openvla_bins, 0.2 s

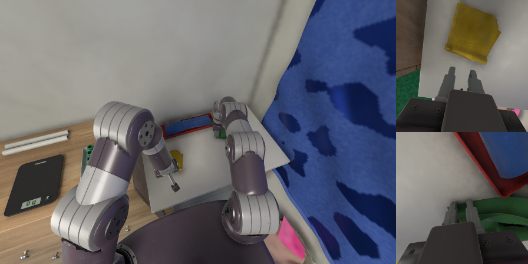R 117 8 1031, 0 62 79, 19 -77 61, 19. L -141 185 777, -10 35 93, 94 -27 20, 28. Base. Head -20 52. Camera 832, 0 -61 -79

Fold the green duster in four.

128 137 121 128 128 128 52 128 128 128 128 128 128 76 128 128 128 128 128
